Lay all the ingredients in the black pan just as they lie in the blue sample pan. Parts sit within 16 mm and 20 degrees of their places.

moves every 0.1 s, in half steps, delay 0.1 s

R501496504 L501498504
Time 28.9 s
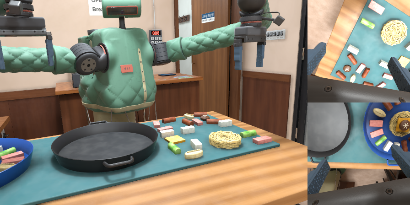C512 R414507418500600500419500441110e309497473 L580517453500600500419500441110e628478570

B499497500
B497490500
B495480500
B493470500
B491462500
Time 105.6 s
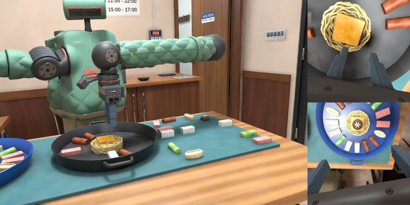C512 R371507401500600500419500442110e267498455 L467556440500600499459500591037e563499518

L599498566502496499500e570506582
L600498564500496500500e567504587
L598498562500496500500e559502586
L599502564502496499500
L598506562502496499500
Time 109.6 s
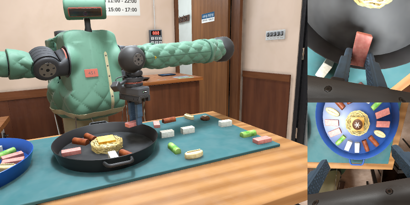C512 R371507401500600500419500442110e267498455 L483561450501600501432500573024e577501534

hold
L499496502498500501500
hold
L501502502
L501522504
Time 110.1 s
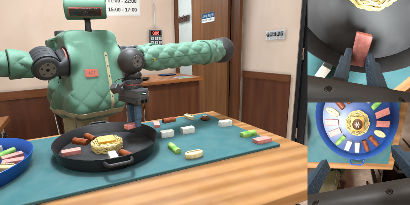C512 R371507401500600500419500442110e267498455 L482562449500600500432500573024e577502533

L501540504
L501542504
L501530502
L501516502
L501506502500500500506
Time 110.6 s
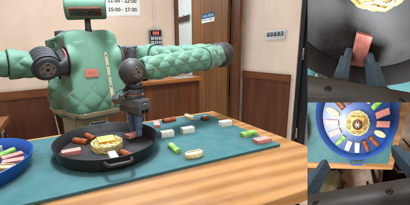C512 R371507401500600500419500442110e267498455 L483571449500600500432500573024e577507533

L501500502
L499500504
Le496500495
hold
hold
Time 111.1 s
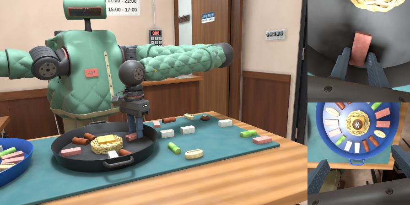C512 R371507401500600500419500442110e267498455 L482572450500600500432500573030e577507533

L501498502
hold
hold
L501474502
L501450504
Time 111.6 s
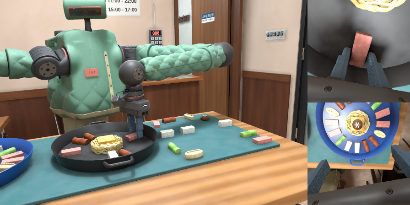C512 R371507401500600500419500442110e267497455 L483571449500600500431500573030e577507533

L503436503
L510440506500502500504
L531450508500508500500
L553464510500514500500e521482532
L575480515500518500500
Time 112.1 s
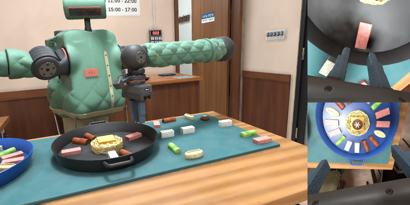C512 R371507401500600500419500442110e267497455 L487558450500600500434500575034e578501536

L586490518500522500500
L595496522500524500500
L593498520500524500500
L591502521500524500500e530506556
L588508519500524500500
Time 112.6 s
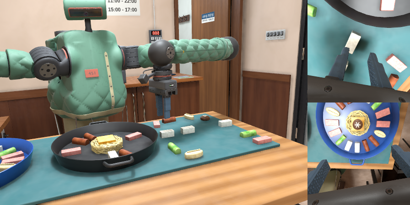C512 R371506401500600500419500442110e267498455 L509556454500600500451500587034e588501551

L581520517500520500500
L562530514500516500500
L540534510500510500500
L521532507
L505520503499502498500
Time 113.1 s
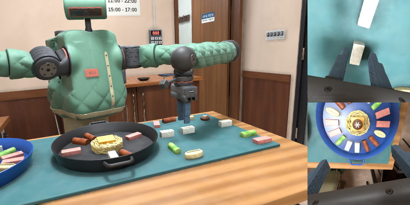C512 R371507401500600500419500442110e267498456 L526564457499600500464499593034e594504564

hold
hold
L501496504
hold
hold
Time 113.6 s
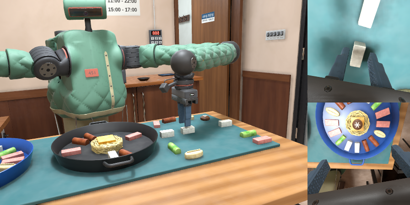C512 R371507401500600500419500442110e267498455 L526565458500600500465500594034e594506564

L501516502500500500497
L501532502e497516490
L501536502e498516492
L501524502498500501497
L501512502
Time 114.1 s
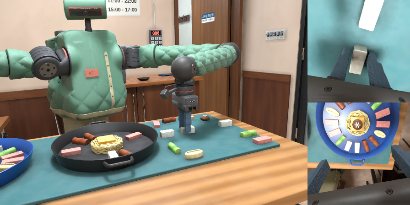C512 R371507401500600500419500442110e267498455 L526571457500600500465500594029e594507564

L501504502500500500497
hold
L499500504500500500497
hold
L501498502500500500497
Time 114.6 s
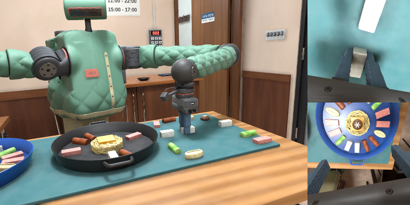C512 R371507401500600500419500442110e267498455 L526573457500600500465500594023e594509564

hold
hold
L501472504
L501446502
L498430501498498501500
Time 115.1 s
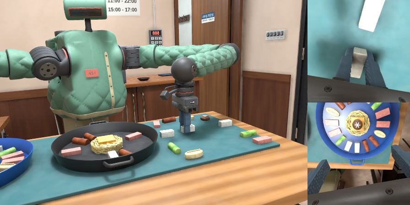C512 R371507401500600500419500442110e267498455 L526570457500600500465500594021e594508564

L491436496500496500500
L476448482500488500500e483478461
L459462466500480500500e473480441
L443478451500470500500e465486427
L433492444500466500500e455496413
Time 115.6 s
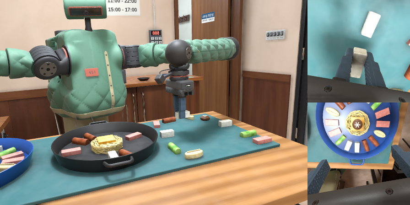C512 R371507401500600500419500442110e267498456 L520557452500600500455500589021e591501558

L425496438500462500500
L425496440498462501500
L425498438498462501500
L427496439498462501500e439500413
L425496438500462500500e435500414
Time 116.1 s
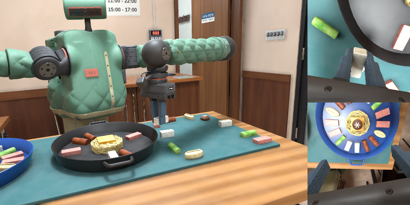C512 R371507401500600500419500442110e267498455 L501557435500600500427500569021e580500538

L427496437498462501500e432498417
L424498436498462501500
L425496438498462501500
L425496438500462500500
L427498437500462500500e417502425
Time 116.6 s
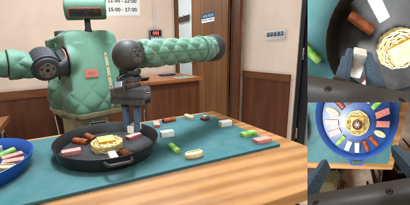C512 R371507401500600500419500442110e267498455 L481556418500600500408500540021e563499518

L425500438498462501500
L427502439498462499500
L439512450498468501500
L450516460498474501500
L473520476498484501500
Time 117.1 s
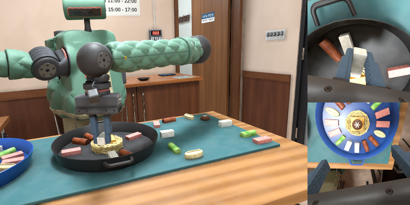C512 R371507401500600500419500442110e267498455 L463559402500600500400500509021e544500502

L485516490498492501500
L498510499
hold
hold
hold
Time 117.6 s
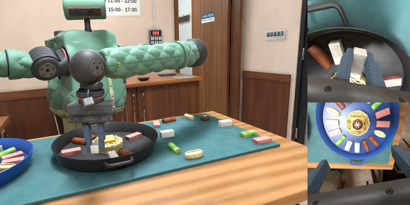C512 R371507401500600500419500442110e267497455 L460562399500600500400500503021e540502499

L499520502e485510490
L501540502e485520490
L501542504e487528491
L501530504500500500500e487530491
L501514504
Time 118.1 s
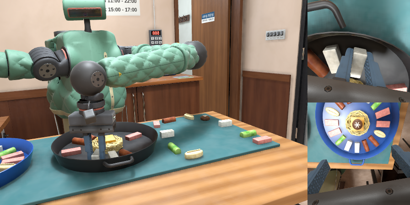C512 R371507401500600500419500442110e267498455 L460570399500600500400500503021e539505499

L501508504500500500506
hold
L499498502
hold
hold
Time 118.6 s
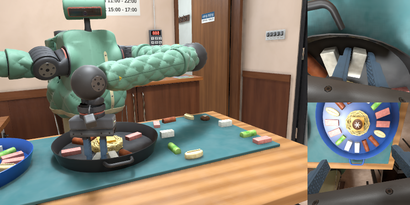C512 R371507401500600500419500442110e267497455 L460572400500600500400500503027e539506499

hold
L501472504
L501450504
L505438503
L510440506500498500505
L530450512500492500500e508476506
